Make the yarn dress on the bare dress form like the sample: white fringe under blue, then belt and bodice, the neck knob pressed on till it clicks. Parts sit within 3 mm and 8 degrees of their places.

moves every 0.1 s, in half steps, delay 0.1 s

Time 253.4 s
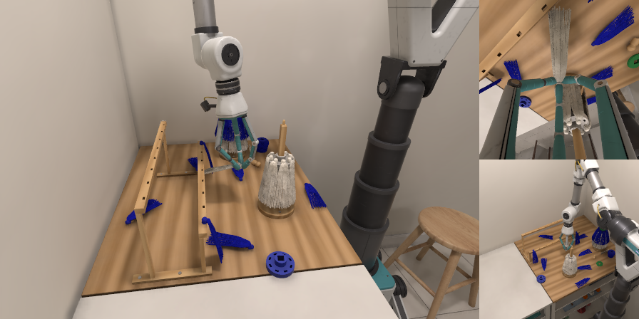C529 R502593411519598492586488550007t500490698i510506698m494504697e484436445

R481356426483502459500
R451358422479488463500
R428368421473478469500
R409376421468472472500
R406386424466472476500
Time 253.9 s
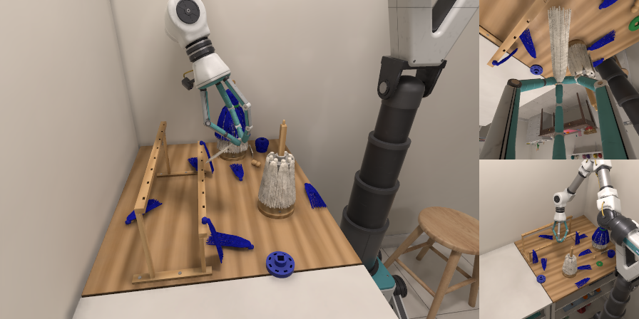C529 R500566397544588482580471552007t500490698i510506698m494504697e490430462

R412398430468472479500
R433420446475478484500
R461450467
hold
hold
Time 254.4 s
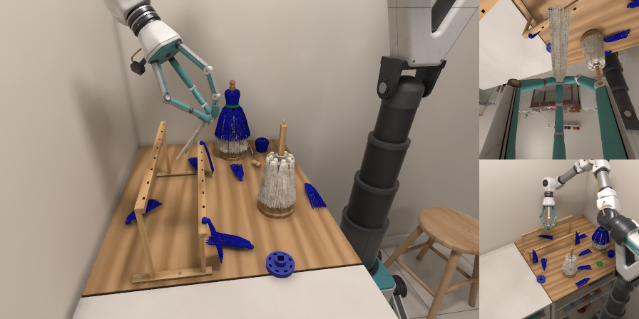C529 R484547383559577475566472570007t500490698i510506698m494504697e487438462

R503496498498500501500
Ri490492496
hold
R503498501 B503501498
B510503493
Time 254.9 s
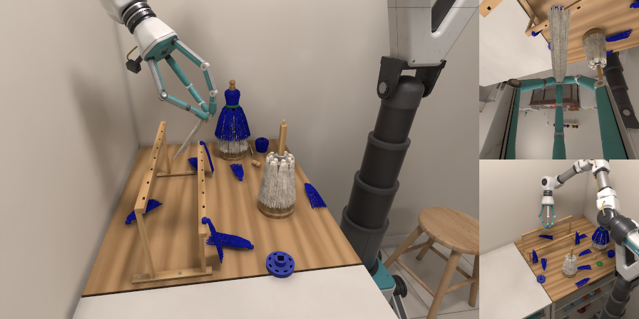C529 R484546383559576474565473571007t500490698i510506698m494504697e487438462

B521507485
B532511478
B543514471
B551516465
B557518461
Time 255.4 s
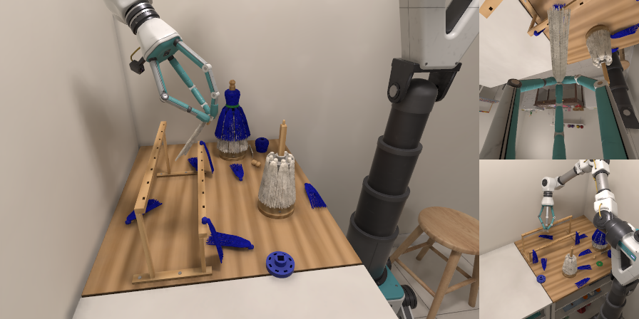C529 R486546380558576471570473566007t500490698i510506698m494504697e494437458

B561519458
B564519456
B564519456
B562519458
B557518461
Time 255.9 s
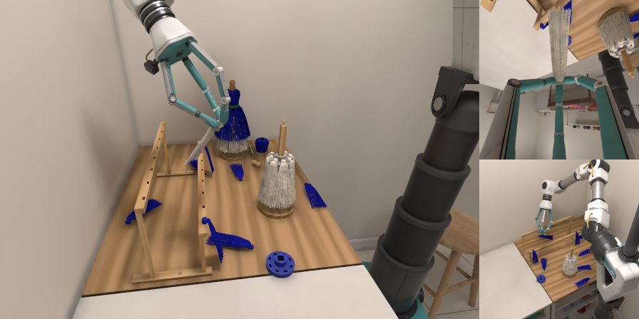C529 R491546370552577462579473555007t500490698i510506698m494504697e510438447

B551516465
B543513470
B533511477
B522507484
B510504492
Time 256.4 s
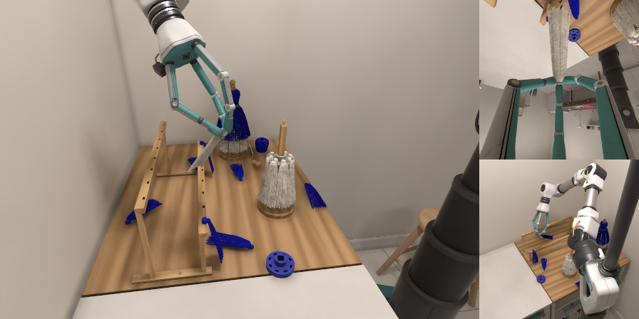C529 R493546361547577456586473544007t500490698i510506698m494504697e522438435

B502503494
B499506487
B500511475
B500517462
B500523450
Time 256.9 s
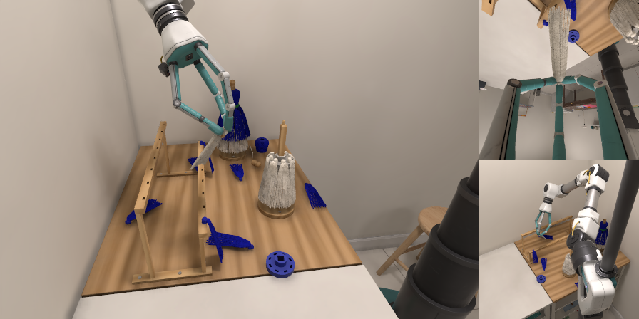C529 R493547367545576454587473540007t500490698i510506698m494504697e527438439

B501528441
B501531433
B501532427
B502533423
B502534421
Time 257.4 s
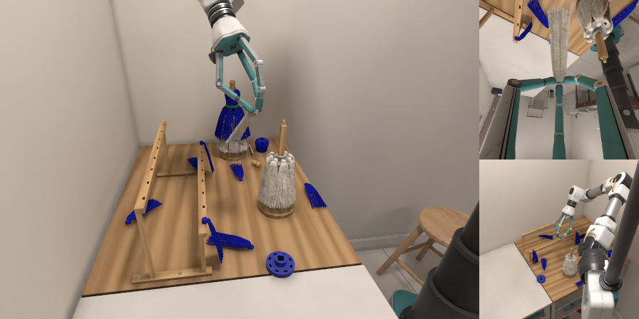C529 R511546396533577445594473520007t500490698i510506698m494504697e560437459

Ri491491495m507496497 B502534422
B502532425
B502531429
B501528436
B500524445
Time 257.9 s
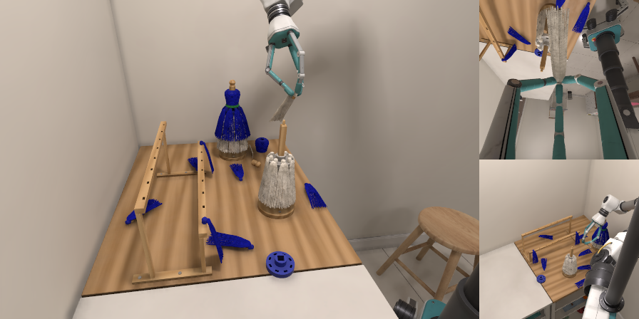C529 R539546427517576438596473493007t500489698i510505698m494504697e602438474

B500520455
B500515466
B500509479
B500504491
hold
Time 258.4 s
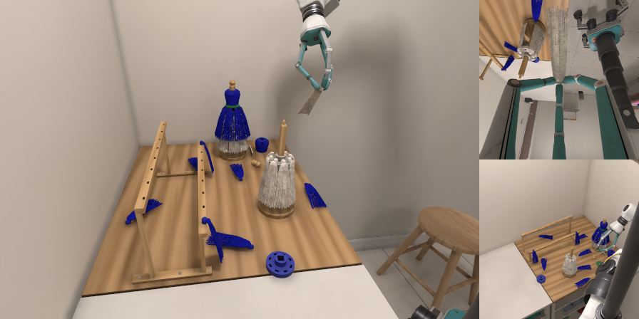C529 R558546439507577436594473478007t500489698i510505698m494504697e627438477

Ri490492496
hold
hold
hold
R481518483492500498500
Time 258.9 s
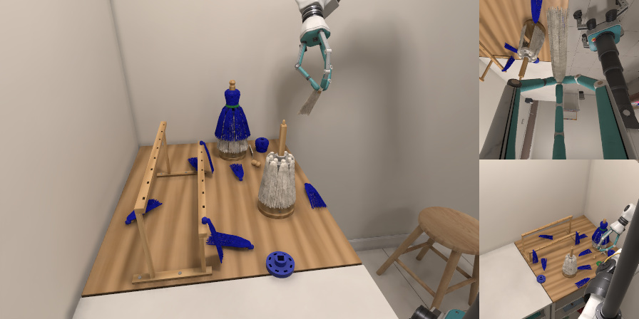C529 R557546440507576436594473478007t500490698i510505698m494504697e627438477

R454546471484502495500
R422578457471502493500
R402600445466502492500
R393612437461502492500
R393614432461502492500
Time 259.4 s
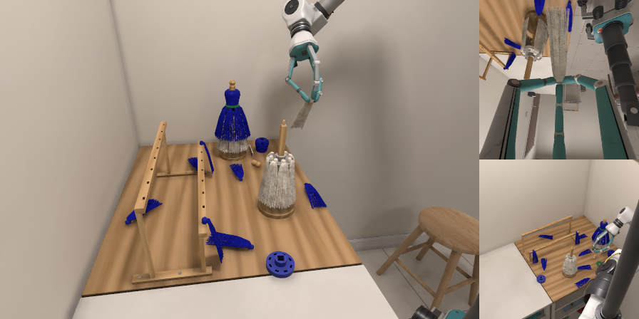C529 R548555434509567427593467481007t500490698i510505698m494504697e615451477

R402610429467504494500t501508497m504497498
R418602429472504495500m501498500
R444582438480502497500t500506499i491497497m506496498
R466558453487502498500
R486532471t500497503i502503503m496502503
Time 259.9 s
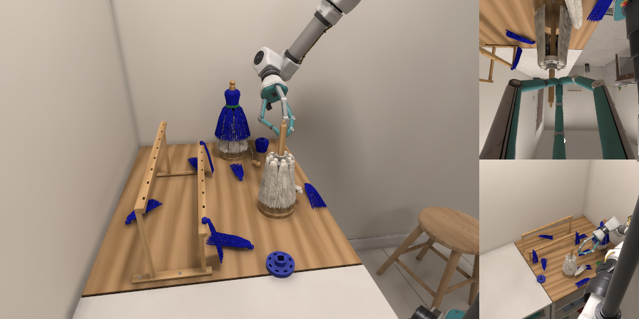C529 R529577419512547413590458489000t500493697i506501697m496502696e586480463

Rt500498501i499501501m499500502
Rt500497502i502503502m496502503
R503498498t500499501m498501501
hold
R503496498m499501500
